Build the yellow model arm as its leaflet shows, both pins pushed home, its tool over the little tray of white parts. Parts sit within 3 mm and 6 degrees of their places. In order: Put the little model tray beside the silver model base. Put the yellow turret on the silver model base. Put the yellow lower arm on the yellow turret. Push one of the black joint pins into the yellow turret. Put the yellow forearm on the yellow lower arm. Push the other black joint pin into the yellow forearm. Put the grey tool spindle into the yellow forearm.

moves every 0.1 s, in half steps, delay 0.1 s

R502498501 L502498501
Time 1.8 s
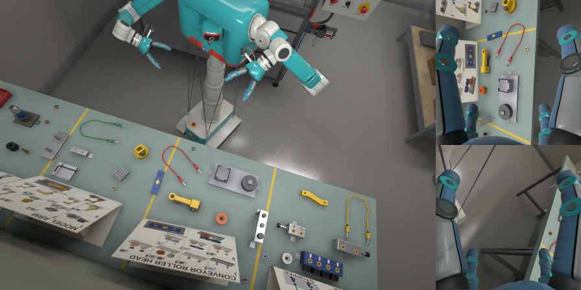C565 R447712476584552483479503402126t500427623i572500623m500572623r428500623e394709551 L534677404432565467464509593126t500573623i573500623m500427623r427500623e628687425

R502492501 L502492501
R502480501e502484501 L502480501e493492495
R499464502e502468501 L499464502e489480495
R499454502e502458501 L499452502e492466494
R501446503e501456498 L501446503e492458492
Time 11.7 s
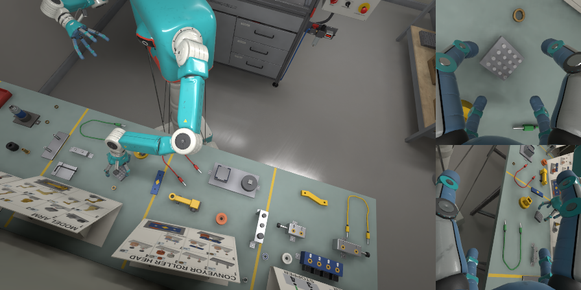C565 R375689459571552452442503419126t500427623i572500623m500572623r428500623e357687549 L405750338476595480443469424092t500555624i550500623m500450623r450500623e488679339

Lt500497500i499500500m500501500r501500500
Lt500495500i485500499m500515499r515500499
Lt500500499i498500500m500502500r502500500
Lt500498500i497500500m500503500r503500500
L500498500501500498500t500498500i496500500m500504500r504500500
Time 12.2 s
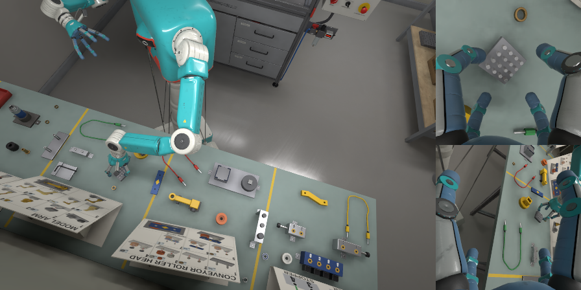C565 R375689459571552452442503419126t500427623i572500623m500572623r428500623e357687549 L405752338476595480443470424079t500549623i543500623m500457623r457500623e487681340

L498502499508500492500t500495500i495500500m500505500r505500500
L497510497513500486500i495500500m500505500r505500500
L494516493518500479500t500495500i495500500m500505500r505500500
L492520492522500474500t500495500i495500500m500505500r505500500
L493518495520500478500t500495500i494500500m500506500r506500500
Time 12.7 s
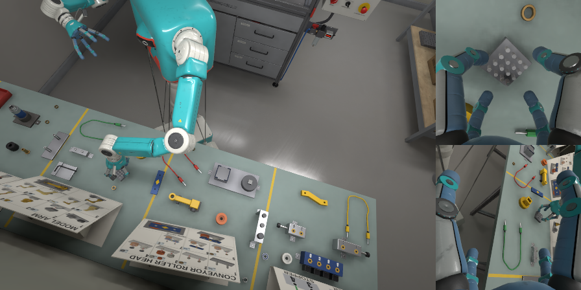C565 R376689459571552452442503419126t500427623i572500623m500572623r428500623e357687549 L404755337488599490440485421068t500544623i537500623m500463623r463500623e481681341

L497516497516500483500t500495500i494500500m500506500r506500500
L499522497509500489500t500495500i494500500m500506500r506500500
L501528498504500495500t500495500i494500500m500506500r506500500
L502518501t500495500i494500500m500506500r506500500
L502506501t500495500i494500500m500506500r506500500
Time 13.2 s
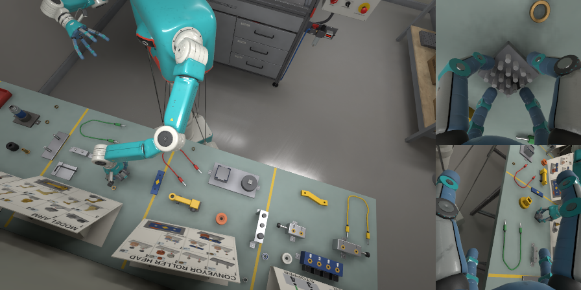C565 R375689459571552452442503419126t500427623i572500623m500572623r428500623e357687549 L403762337500600501439501421052t500536623i529500623m500471623r471500623e471684344

Lt500495500i499500500m500506500r506500500
Lt500495500i499500499m500501499r501500499
Lt500495500r501500499
Lt500495500
Lt500495500
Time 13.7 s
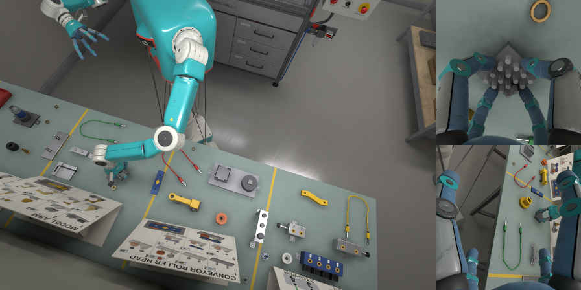C565 R375689459571552452442503419126t500427623i572500623m500572623r428500623e357687549 L403762337500600501439501421043t500528623i529500623m500472623r472500623e471684344

Lt500495500i499500500
Lt500497499i495500499m500505499r505500499
Lt500490496i485500495m500515495r515500495
Lt500483492i476500489m500525489r524500489
Lt500481491i472500487m500528487r528500487
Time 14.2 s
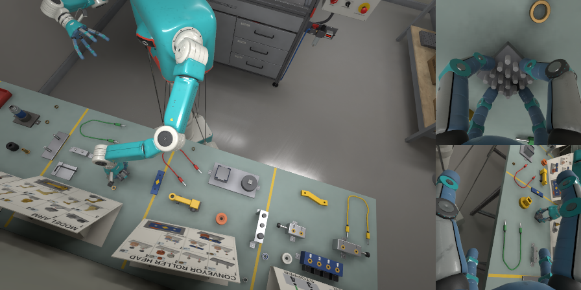C565 R376689459571552452442503419126t500427623i572500623m500572623r428500623e357687549 L403762337500600501439500421042t500526623i529500623m500471623r472500623e471684344

L504496502
L504474502500498500500
L508448501499496502500
L529430504498492504500
L556430506496490505500
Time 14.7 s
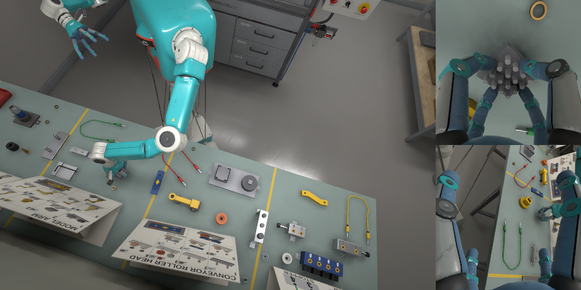C565 R375689459571552452442503419126t500427623i572500623m500572623r428500623e357687549 L404755337499600501441500419041t500526623i529500623m500471623r472500623e473682342

L581446508498490506500
L598464509498490504500
L607478508499492502500
L611488510499494502500
L612494508499496502500
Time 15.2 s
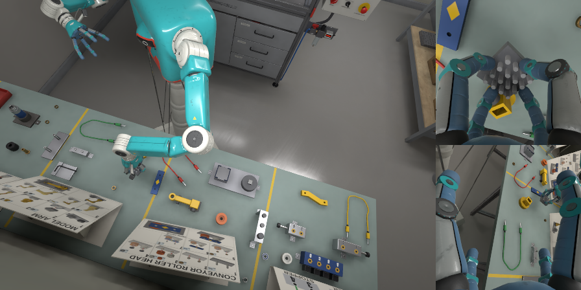C565 R375689459571552452442503419126t500427623i572500623m500572623r428500623e357687549 L429745339495600498448496415041t500526623i529500623m500471623r472500623e498670337

L610496507499496502500
L611498506
L611498506502496501500
L610498503
L611498504500496500500
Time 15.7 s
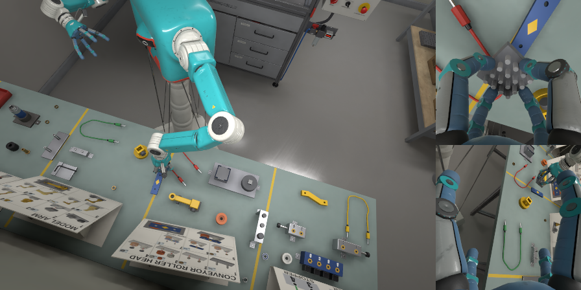C565 R376689459571552452442503419126t500427623i572500623m500572623r428500623e357687549 L459745341494600498452495413041t500526623i529500623m500471623r472500623e520651339

L610498503
L610496501500496500500
L611492499
L611490499501496498500
L609488498501496498500
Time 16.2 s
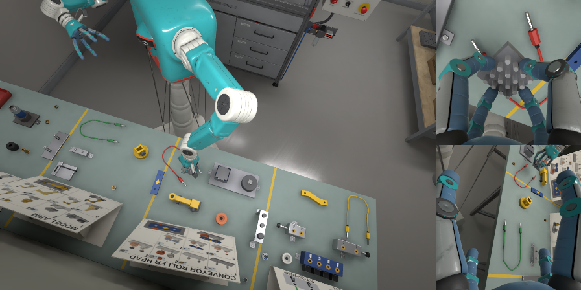C565 R376689459571552452442503419126t500427623i572500623m500572623r428500623e357687549 L489744341494600497455495411041t500526623i529500623m500471623r472500623e524627344

L608486496501494498500
L608482496503492497500
L607478493503490497500
L595480492502488496500
L576486491502486494500
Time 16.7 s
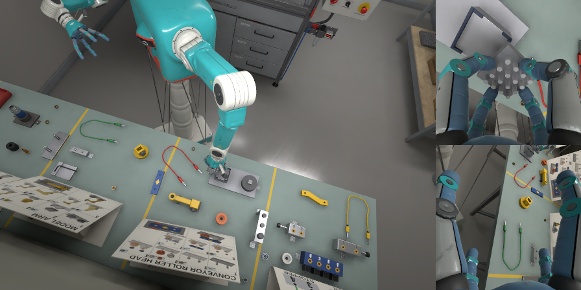C565 R376689459571552452442503419126t500427623i572500623m500572623r428500623e357687549 L519740339497600499462498408041t500526623i529500623m500471623r472500623e521615347

L548500494502488494500
L523512497502490494500
L507512499501492498500
hold
hold
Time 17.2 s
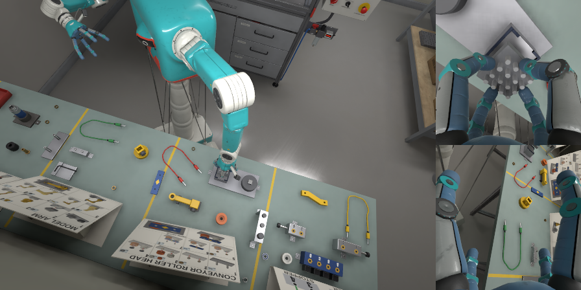C565 R376689459571552452442503419126t500427623i572500623m500572623r428500623e357687549 L527741338500600500471500404041t500526623i529500623m500471623r472500623e520616346

hold
L498508499
L497518497
L500522496503500499500
L500520496
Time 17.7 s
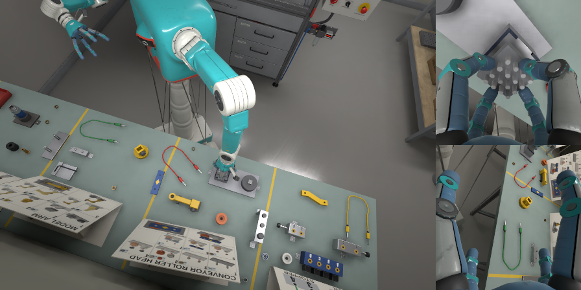C565 R376689459571552452442503419126t500427623i572500623m500572623r428500623e357687549 L527744337500600500471500404041t500526623i529500623m500471623r472500623e521618346

L498520499
L498518499
L502516501
L500514500
L500508500
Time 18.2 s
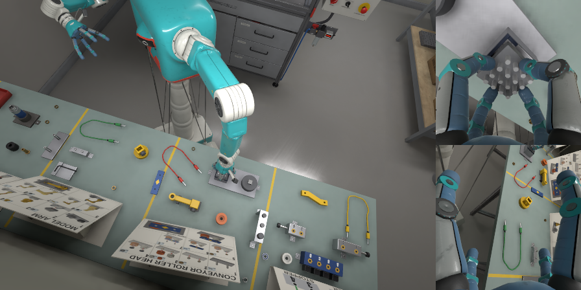C565 R376689459571552452442503419126t500427623i572500623m500572623r428500623e357687549 L527750337500600501471501404041t500526623i529500623m500471623r472500623e521624344

hold
hold
hold
L500498500t500485493i476500489m500524489r524500489
L500494500t500500498i493500497m500507497r507500497
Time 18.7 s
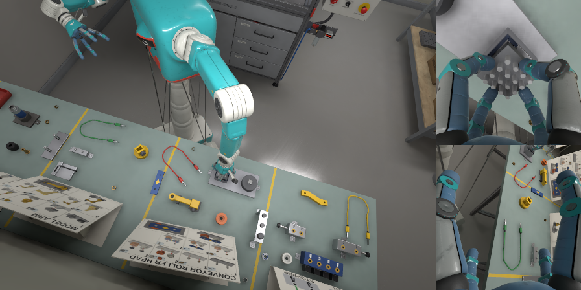C565 R376689459571552452442503419126t500427623i572500623m500572623r428500623e357687549 L527750337500600501471501404042t500526623i529500623m500471623r472500623e521625344

Lt500517500i513500500m500487500r486500500
Lt500523500i520500500m500479500r478500500
Lt500522501i522500500m500477500r476500500
L500494500t500511500i513500500m500486500r486500500
L500484500
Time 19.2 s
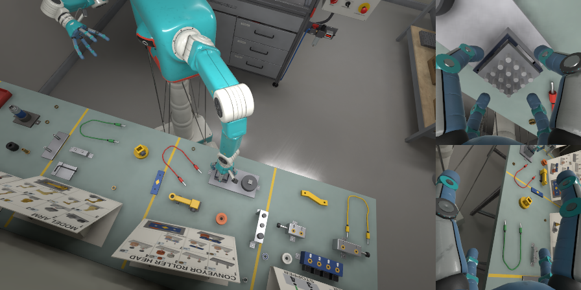C565 R376689459571552452442503419126t500427623i572500623m500572623r428500623e357687549 L527750337501600501471501404082t500548623i547500623m500453624r453500623e521624344

L499474502i501500500m500499500r499500500
L493464501
L487454499496496500500
L463458495493490501500
L429472494490482502500
